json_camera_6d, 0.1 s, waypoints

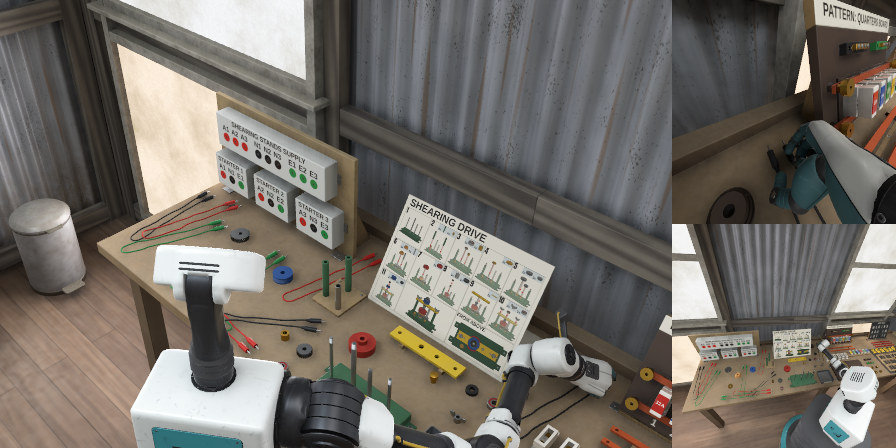R 576 356 1615, 9 43 90, 98 11 -15, 16, tips 17 25 106, 17 69 108, 6 43 74, -10 40 66, -22 39 59. Base. Camera 1271, 0 -81 -59
{"arm": {"position": [0.576, 0.356, 1.615], "rotation": [0.161, -0.896, 0.415, 0.983, 0.106, -0.152], "gripper": 0.016, "thumb": [0.017, 0.025, 0.106], "index": [0.017, 0.069, 0.108], "middle": [0.006, 0.043, 0.074], "ring": [-0.010, 0.040, 0.066], "little": [-0.022, 0.039, 0.059]}, "base": [0.000, 0.000, 0.000]}

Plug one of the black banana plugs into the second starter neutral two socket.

{"arm": {"position": [0.576, 0.358, 1.616], "rotation": [0.157, -0.895, 0.418, 0.983, 0.101, -0.152], "gripper": 0.016, "thumb": [0.017, 0.025, 0.106], "index": [0.017, 0.069, 0.108], "middle": [0.006, 0.043, 0.075], "ring": [-0.010, 0.040, 0.066], "little": [-0.022, 0.039, 0.059]}, "base": [0.000, 0.000, 0.000]}
